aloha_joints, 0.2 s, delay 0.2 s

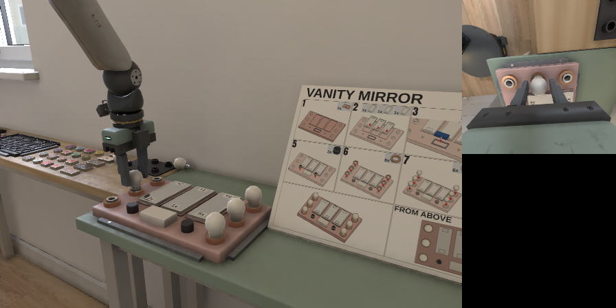R joints -35 32 15 112 -12 35 -83, 364 356 783, 1 4 -100, 64 77 4, 43. Torso joints 420. Base. Camera 489 -390 1061, 12 95 -30, 99 -13 -1
[-0.614, 0.561, 0.256, 1.963, -0.205, 0.605, -1.454, 0.39, 0.420, 0.000, 0.000, 0.000]

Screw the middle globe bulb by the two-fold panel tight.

[-0.463, 0.608, 0.460, 1.936, -0.413, 0.688, -2.080, 0.39, 0.420, 0.000, 0.000, 0.000]
